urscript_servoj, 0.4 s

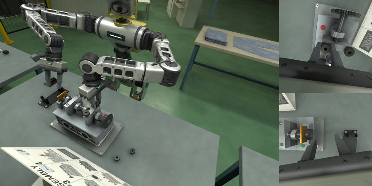R joints 107 46 -104 120 -104 71 66, 457 -139 184, 42 8 -91, 20 -98 0, 49. L joints 93 32 -87 98 -87 95 153, 447 109 180, 0 0 -100, 100 -6 0, 25. Torso joints 415. Base. Camera 788 447 681, -68 -27 -68, -44 89 9
servoj([1.8593, 0.8006, -1.8168, 2.0928, -1.8152, 1.2405, 1.1452]) # right
rq_move(141) # right
servoj([1.6238, 0.5606, -1.5110, 1.7079, -1.5108, 1.6499, 2.6660]) # left
rq_move(197) # left
set_torso([0.415])
set_base([0.000, 0.000, 0.0000])

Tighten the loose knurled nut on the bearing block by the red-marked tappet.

servoj([1.8589, 0.7998, -1.8169, 2.0914, -1.8149, 1.2404, 1.1448]) # right
servoj([1.6064, 0.5586, -1.4892, 1.7032, -1.5234, 1.6674, 1.8167]) # left
rq_move(255) # left
set_base([0.000, 0.000, -0.0001])
